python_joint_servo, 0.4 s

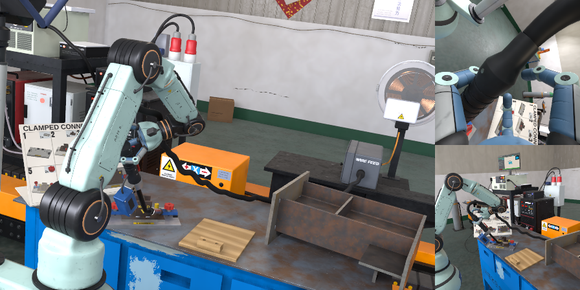R joints 7 18 107 40 109 -94, 301 116 1223, -63 68 -37, 44 71 55, 54, tips 0 -37 138, 29 17 135, -29 17 135. Torso joints 322. Base. Camera -810 -604 1624, 91 32 -26, 36 -92 13
arm.servo_j([0.119, 0.319, 1.859, 0.690, 1.901, -1.647])
arm.gripper.move(0.054)
arm.move_thumb(0.000, -0.037, 0.138)
arm.move_index(0.029, 0.017, 0.135)
arm.move_middle(-0.029, 0.017, 0.135)
torso.move(0.322)
base.move(0.000, 0.000, 0.000)

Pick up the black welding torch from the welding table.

arm.servo_j([0.122, 0.265, 1.913, 0.691, 1.821, -1.673])
arm.gripper.move(0.032)
arm.move_thumb(0.000, -0.024, 0.133)
arm.move_index(0.016, 0.009, 0.130)
arm.move_middle(-0.016, 0.009, 0.130)
